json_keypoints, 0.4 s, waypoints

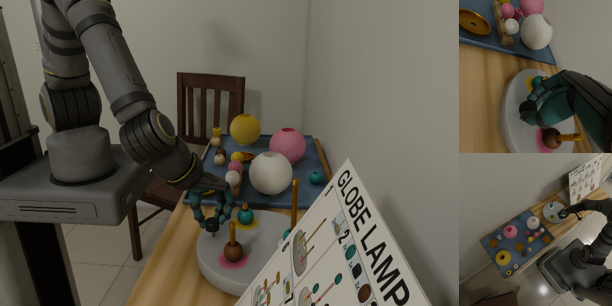R 376 -137 64, 0 0 -100, 76 65 0, 19, tips 13 22 105, 19 53 105, 4 54 105. Base. Camera 479 -659 410, -12 92 -38, 99 12 -3
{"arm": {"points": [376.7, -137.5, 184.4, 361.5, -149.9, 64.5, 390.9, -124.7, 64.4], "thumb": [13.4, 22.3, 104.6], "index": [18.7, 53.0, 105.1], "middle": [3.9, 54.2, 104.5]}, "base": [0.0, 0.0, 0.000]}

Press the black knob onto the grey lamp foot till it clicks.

{"arm": {"points": [378.2, -137.8, 178.8, 368.5, -144.4, 58.8, 386.6, -128.9, 58.9], "thumb": [15.4, 38.3, 100.3], "index": [17.6, 42.2, 101.4], "middle": [4.1, 49.4, 102.8]}, "base": [0.0, -0.1, 0.000]}
